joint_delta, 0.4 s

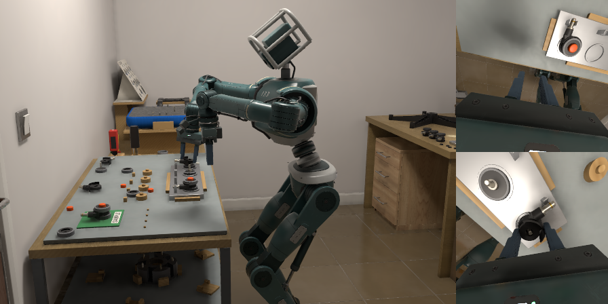R joints 100 31 -108 111 -94 73 14, 429 -89 76, 13 1 -99, 91 -39 12, 47. L joints 111 74 -101 122 -79 95 48, 360 310 172, -1 -1 -100, 0 -100 1, 31. Torso joints 340. Base. Camera 448 1873 585, -9 -97 -24, -99 10 -2

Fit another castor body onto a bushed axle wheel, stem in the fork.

R491492505467530509469490
